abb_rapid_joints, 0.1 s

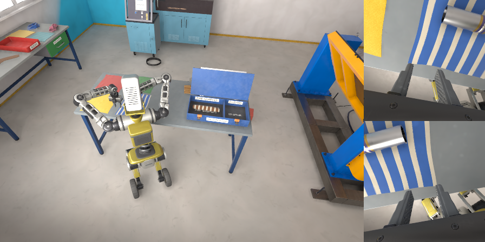R joints 130 26 -102 126 -56 76 122, 271 -50 90, -1 0 -100, -49 -87 0, 42. L joints 130 35 -114 113 -59 79 39, 370 118 91, 0 0 -100, -50 -87 0, 41. Torso joints 231. Base. Camera -1125 105 1386, 63 -27 -73, -37 -93 2
T_ROB_R: MoveAbsJ [129.8,25.6,-101.8,125.7,-56.2,75.8,121.6], vmax, fine, tool0;
T_ROB_R: g_MoveTo 41.8;
T_ROB_L: MoveAbsJ [130.4,34.8,-114.3,113.3,-59.4,79.0,38.6], vmax, fine, tool0;
T_ROB_L: g_MoveTo 40.8;
Set_torso [231.0];
Set_base [0.0,0.0,0.0];

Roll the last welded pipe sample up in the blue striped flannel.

T_ROB_R: MoveAbsJ [128.5,24.4,-103.2,127.4,-58.6,73.2,123.7], vmax, fine, tool0;
T_ROB_L: MoveAbsJ [129.1,35.9,-115.5,115.6,-61.7,77.1,39.5], vmax, fine, tool0;
